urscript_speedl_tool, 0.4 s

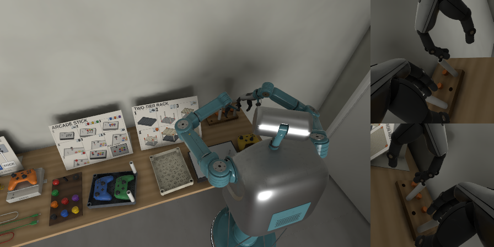R 350 1018 1016, 0 100 0, -78 0 63, 42, tips 15 18 124, 21 75 125, 4 75 126. L 237 1018 983, -1 100 0, -33 0 -95, 42, tips 15 -18 124, 21 -75 125, 4 -75 125. Base. Camera 1207, -2 75 66, 100 3 0

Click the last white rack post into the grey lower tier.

speedl(in_tool([-0.036, 0.053, 0.001, 0.00, 0.00, 0.00]), a=5) # right
rq_move(145) # right
set_thumb([0.000, 0.000, 0.000]) # right
set_index([0.000, 0.000, 0.000]) # right
set_middle([0.000, 0.000, 0.000]) # right
speedl(in_tool([-0.037, -0.052, 0.001, 0.00, 0.00, 0.00]), a=5) # left
rq_move(142) # left
set_thumb([0.000, 0.000, 0.000]) # left
set_index([0.000, 0.000, 0.000]) # left
set_middle([0.000, 0.000, 0.000]) # left
set_base([0.000, 0.000, 0.000])
